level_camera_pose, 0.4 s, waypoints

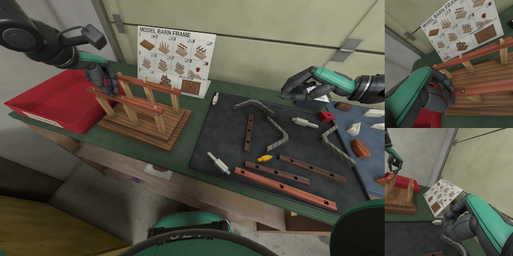R 287 243 328, -59 77 25, -47 -57 68, 0, tips 15 40 121, 23 48 125, 5 47 124, -10 42 59, -22 41 53. L -248 244 336, 0 100 0, 1 0 -100, 5, tips 15 -36 124, 24 -57 125, 6 -53 126, -10 -40 66, -21 -39 60. Base. Camera 444, 1 78 62, 100 -1 0
R572561332441577525453443568000t500500500i500500500m500500500r500500500l500500500 L438561334500600500501500400005t500500500i500500500m500500500r500500500l500500500 B500500500

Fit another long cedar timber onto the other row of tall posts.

Rt500498501i500501501m500501500r500501496l500501498 L438562334500600500501500400000t500492500i500507500m500502500
